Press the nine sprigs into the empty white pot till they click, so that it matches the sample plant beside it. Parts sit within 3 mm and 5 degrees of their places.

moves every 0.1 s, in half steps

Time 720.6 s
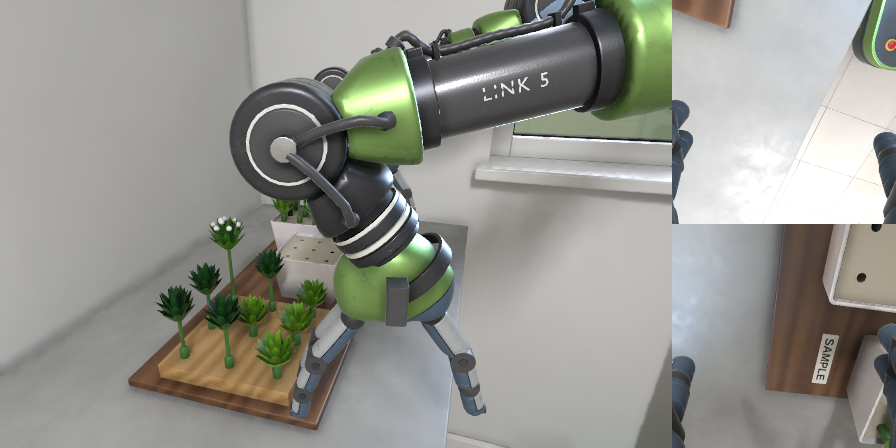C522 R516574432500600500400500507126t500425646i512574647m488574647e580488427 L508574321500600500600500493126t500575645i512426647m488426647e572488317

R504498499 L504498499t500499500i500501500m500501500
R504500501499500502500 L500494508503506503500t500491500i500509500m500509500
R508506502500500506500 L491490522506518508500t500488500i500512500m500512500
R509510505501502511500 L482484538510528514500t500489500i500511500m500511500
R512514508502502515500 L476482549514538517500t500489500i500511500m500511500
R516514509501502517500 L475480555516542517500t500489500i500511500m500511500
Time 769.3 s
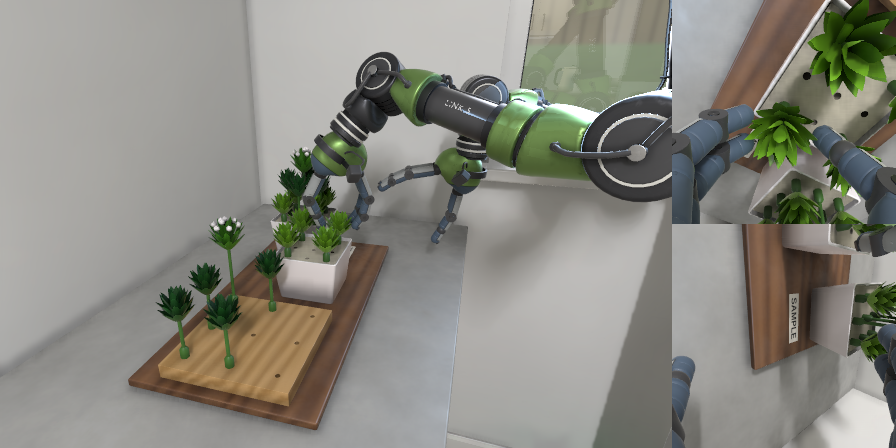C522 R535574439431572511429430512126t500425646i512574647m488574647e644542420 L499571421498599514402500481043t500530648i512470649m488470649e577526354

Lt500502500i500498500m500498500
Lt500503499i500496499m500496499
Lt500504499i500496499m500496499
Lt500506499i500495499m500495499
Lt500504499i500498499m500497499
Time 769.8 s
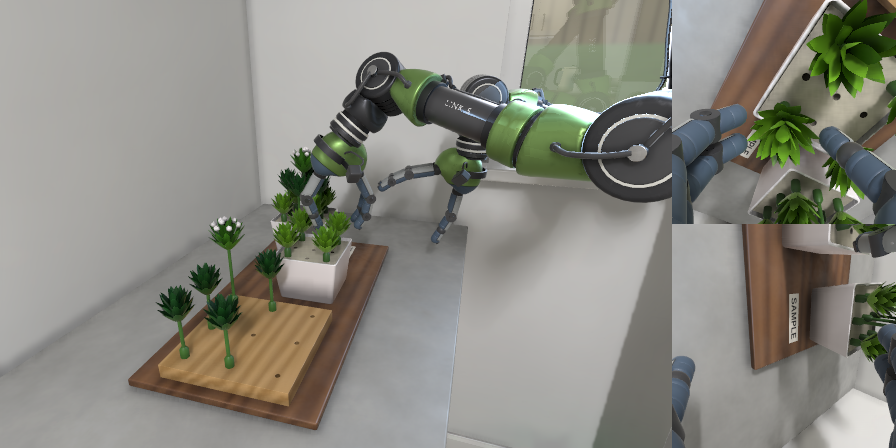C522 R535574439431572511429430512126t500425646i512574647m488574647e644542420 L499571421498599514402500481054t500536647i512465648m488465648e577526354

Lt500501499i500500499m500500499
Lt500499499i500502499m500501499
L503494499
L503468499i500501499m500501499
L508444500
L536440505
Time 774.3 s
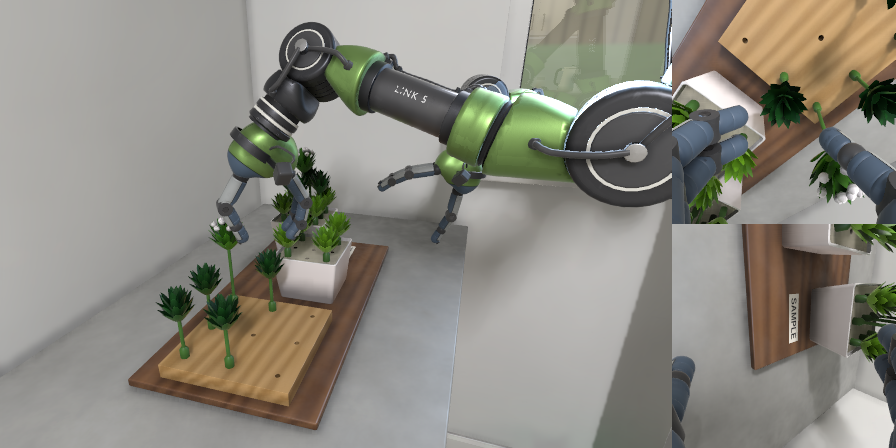C522 R535574439431572511429430512126t500425646i512574647m488574647e644542420 L473563390495599513407500464051t500534646i512466646m488467646e565523345

L504568499
L503562499
L503542499502500501500
hold
hold
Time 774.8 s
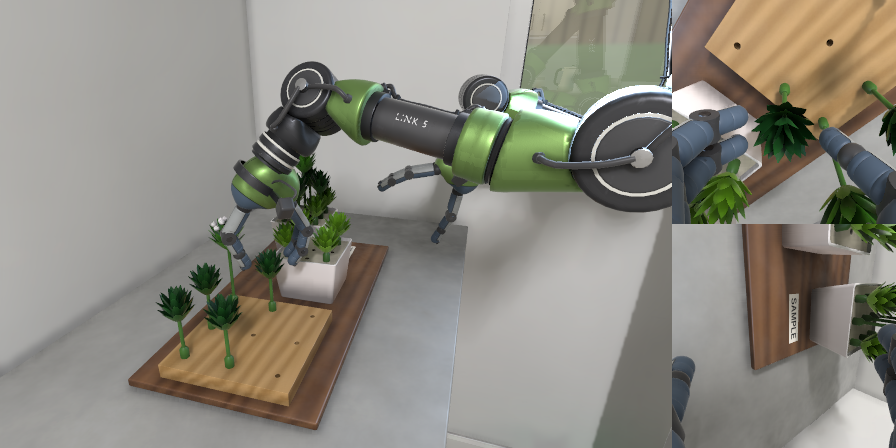C522 R535574439431572511429430512126t500425646i512574647m488574647e644542420 L473574390495599513407500464051t500534646i512466646m488467646e566524344

hold
hold
hold
Lt500492501i500505501m500504501
Li500504502m500504502
Lt500492501i500504502m500504502
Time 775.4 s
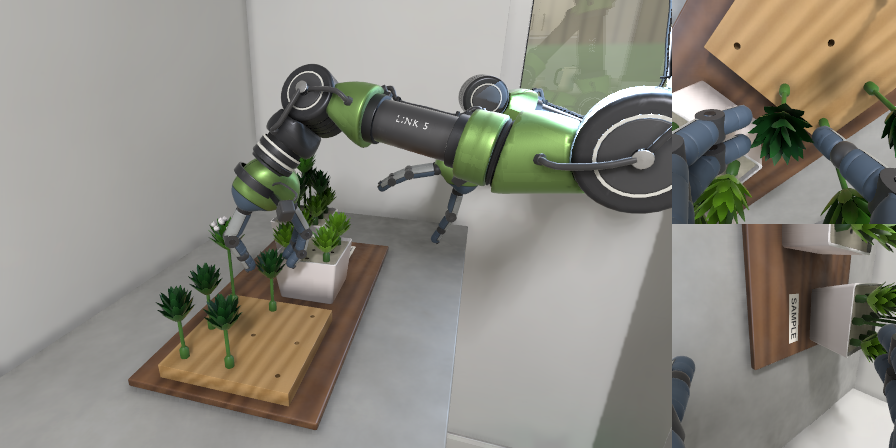C522 R535574439431572511429430512126t500425646i512574647m488574647e644542420 L473574390495599513407500464042t500528647i512469648m488469648e566525344

Lt500491500i500506501m500506501
Lt500490499i500507500m500507500
Lt500490499i500508499m500508499
Li500508499m500509499
hold
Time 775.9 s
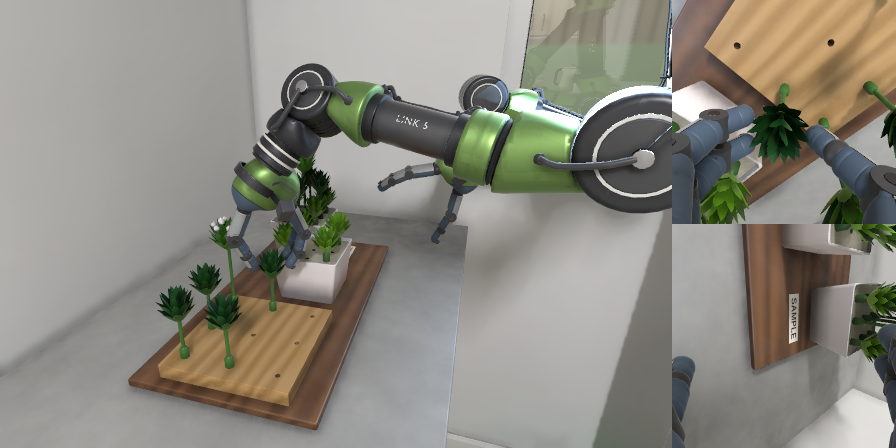C522 R535574439431572511429430512126t500425646i512574647m488574647e644542420 L473574390495599513407500464036t500524648i512471649m488472649e566525344

hold
Li499507499m501507499
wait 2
L501466498
L501432498
L501392498
L504372501
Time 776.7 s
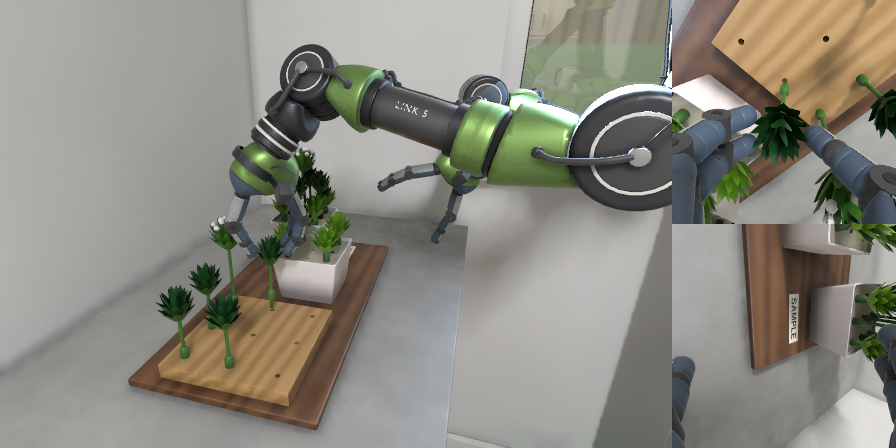C522 R535574439431572511429430512126t500425646i512574647m488574647e644542420 L473567390495599513407500464033t500523648i512472649m488474649e566524344

L508366515
L512368535
L519388567
L527410596
L533434617
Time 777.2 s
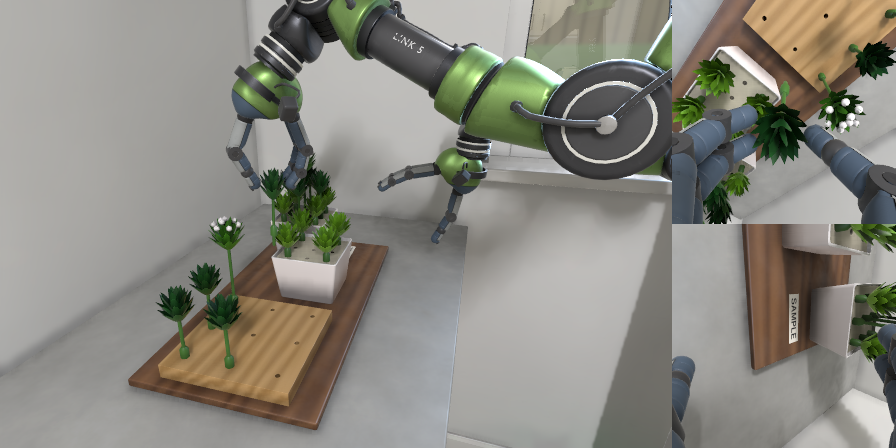C522 R535574439431572511429430512126t500425646i512574647m488574647e644542420 L475543398495599513407500464033t500523648i512472649m488474649e562518351

L536454622
L529502601
L522550572
L513580540
L508582515
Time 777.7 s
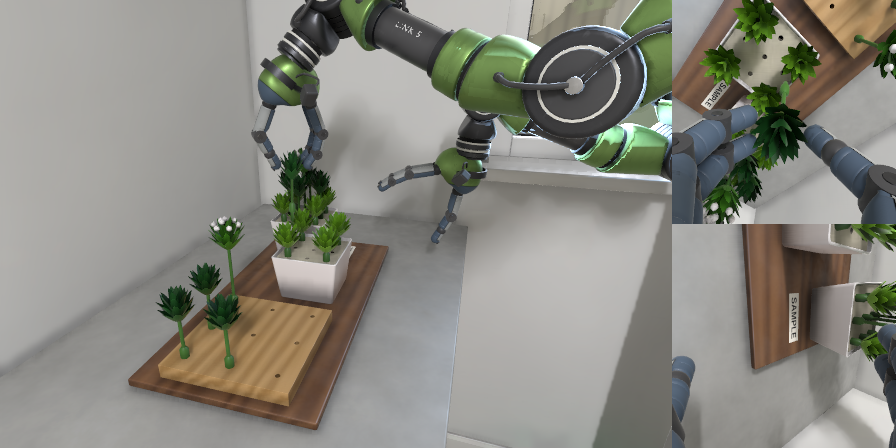C522 R535574439431572511429430512126t500425646i512574647m488574647e644542420 L480545417495599513407500464033t500523648i512472649m488474649e562512361

L505558504
hold
hold
hold
hold
